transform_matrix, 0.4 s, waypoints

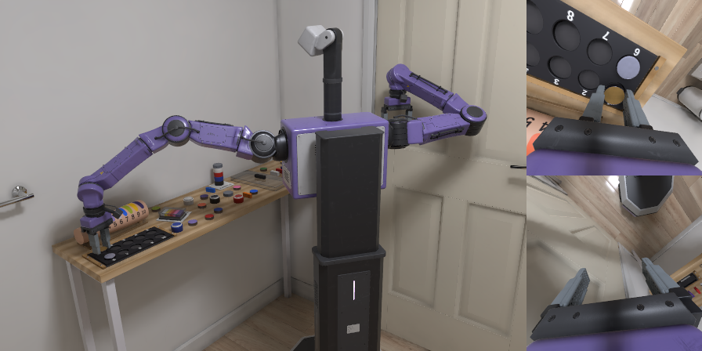R 321 -368 279, 0 0 -100, 0 100 0, 94. L 46 818 32, 0 0 -100, -79 61 0, 35. Base. Camera -1455 510 756, 93 -16 -33, -19 -98 -5
right matrix: -1.000 0.000 0.001 0.321 0.000 1.000 0.000 -0.368 -0.001 0.000 -1.000 0.279; gripper: 0.094
left matrix: -0.612 -0.791 0.002 0.046 -0.791 0.612 0.002 0.818 -0.002 0.000 -1.000 0.032; gripper: 0.035
base: 0.000 0.000 0.000

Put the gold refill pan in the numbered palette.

left matrix: -0.613 -0.790 0.002 0.046 -0.790 0.613 0.002 0.818 -0.002 0.000 -1.000 0.022; gripper: 0.050
